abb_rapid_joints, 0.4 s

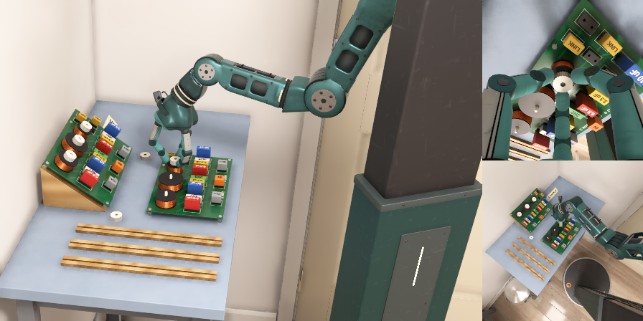R joints -54 12 86 14 -60 158, 319 367 53, 0 1 -100, -29 -96 -1, 25, tips 0 -21 152, 18 10 152, -19 11 152. Torso joints 822. Base. Camera -1089 795 949, 79 -33 -52, -35 -93 7
MoveAbsJ [-53.9,11.9,86.4,14.3,-60.4,157.7], vmax, fine, tool0;
g_MoveTo 25.1;
Set_thumb [0.0,-20.8,152.1];
Set_index [17.7,10.2,152.0];
Set_middle [-18.5,10.7,152.0];
Set_torso [822.5];
Set_base [0.0,0.0,0.0];

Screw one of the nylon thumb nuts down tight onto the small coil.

MoveAbsJ [-53.9,11.7,86.7,14.2,-60.5,157.7], vmax, fine, tool0;
g_MoveTo 27.8;
Set_thumb [0.0,-22.1,152.2];
Set_index [19.2,11.5,152.0];
Set_middle [-18.7,11.2,151.8];
